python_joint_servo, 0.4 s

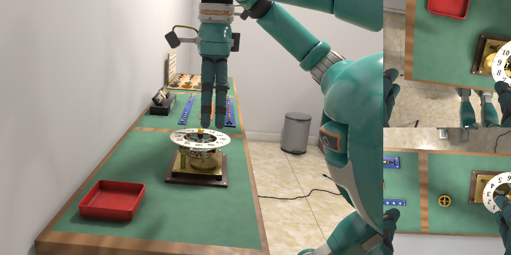R joints 154 57 -89 86 -54 102 154, 472 -93 252, 0 0 -100, 0 100 0, 126, tips 0 -75 146, 12 74 147, -12 74 147. L joints 154 80 -104 90 -61 99 -51, 510 283 202, 0 0 -100, 0 -100 0, 126, tips 0 75 145, 12 -74 147, -12 -74 147. Torso joints 359. Base. Camera 563 903 355, -3 -95 -30, -100 2 5
right.servo_j([2.694, 1.000, -1.546, 1.506, -0.944, 1.783, 2.684])
right.gripper.move(0.126)
right.move_thumb(0.000, -0.075, 0.146)
right.move_index(0.012, 0.074, 0.147)
right.move_middle(-0.012, 0.074, 0.147)
left.servo_j([2.689, 1.397, -1.812, 1.569, -1.066, 1.736, -0.890])
left.gripper.move(0.126)
left.move_thumb(0.000, 0.075, 0.145)
left.move_index(0.012, -0.074, 0.147)
left.move_middle(-0.012, -0.074, 0.147)
torso.move(0.359)
base.move(0.000, 0.000, 0.000)

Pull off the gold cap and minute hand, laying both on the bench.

right.servo_j([2.695, 1.007, -1.545, 1.513, -0.943, 1.782, 2.685])
left.servo_j([2.692, 1.395, -1.811, 1.573, -1.065, 1.737, -0.885])
base.move(0.030, 0.043, -0.087)
